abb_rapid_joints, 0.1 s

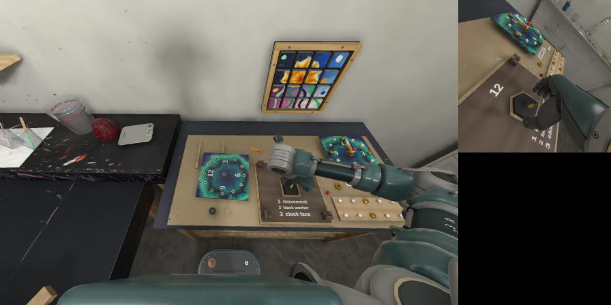R joints 60 57 -87 124 49 -116 156, 388 -257 876, 1 0 -100, 2 -100 0, 62, tips 15 8 124, 21 85 126, 3 85 125, -13 86 121, -27 88 109. Torso joints 729. Base. Head 0 54. Camera 126 -5 1441, 59 0 -81, 0 -100 0
MoveAbsJ [60.1,56.5,-86.8,124.0,49.0,-115.5,155.8], vmax, fine, tool0;
g_MoveTo 62.1;
Set_thumb [15.1,8.1,124.5];
Set_index [21.0,85.3,125.7];
Set_middle [3.5,85.1,125.4];
Set_ring [-12.6,85.6,121.3];
Set_little [-27.4,87.6,109.3];
Set_torso [729.4];
Set_base [0.0,0.0,0.0];
Set_head [0.1,54.0];

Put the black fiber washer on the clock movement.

MoveAbsJ [68.4,55.2,-92.1,127.8,50.4,-115.1,151.2], vmax, fine, tool0;
g_MoveTo 61.9;
Set_thumb [15.3,7.7,124.5];
Set_index [20.9,85.8,125.7];
Set_ring [-12.5,86.1,121.3];
Set_little [-27.4,87.2,109.4];
Set_torso [727.9];
Set_head [0.1,53.9];
